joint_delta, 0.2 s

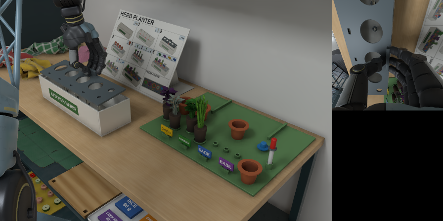R joints -25 38 -6 83 -5 54 50, 808 242 157, 14 -10 -99, 88 -45 16, 3, tips 0 -14 175, 30 12 178, 0 12 178, -30 12 178. Torso joints 504. Base. Camera -190 -374 662, 81 27 -51, 31 -95 0

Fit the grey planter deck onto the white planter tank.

R506508503500503491491497t500525486i500485494m500485494r500486494 B500500500
